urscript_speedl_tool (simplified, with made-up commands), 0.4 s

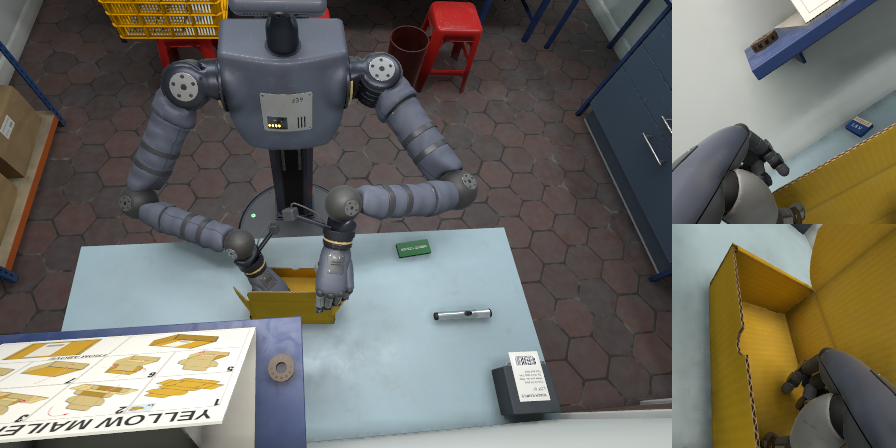R -103 1054 305, -8 99 -10, 78 0 -63, 28, tips 14 17 124, 15 78 125, 6 43 74, -10 40 66, -21 39 60. L 13 822 239, -14 97 -21, -1 21 98, 19, tips 15 -22 124, 15 -69 126, 7 -43 74, -10 -40 66, -21 -40 59. Base. Camera 1071, 5 89 46, 100 -6 0

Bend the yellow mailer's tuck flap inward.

right: speedl(in_tool([0.000, 0.000, 0.000, 0.00, 0.00, 0.00]), a=5)
right: rq_move(169)
right: set_thumb([0.004, -0.003, 0.001])
right: set_index([0.000, 0.000, 0.000])
right: set_middle([0.000, 0.000, 0.000])
right: set_ring([0.000, 0.000, 0.000])
right: set_little([0.000, 0.000, 0.000])
left: speedl(in_tool([0.001, 0.002, 0.000, 0.00, 0.00, 0.02]), a=5)
left: rq_move(230)
left: set_thumb([0.000, -0.011, 0.000])
left: set_index([0.003, 0.017, 0.000])
left: set_middle([0.000, 0.000, 0.000])
left: set_ring([0.000, 0.000, 0.000])
left: set_little([0.000, 0.000, 0.000])
set_base([0.000, 0.000, 0.000])
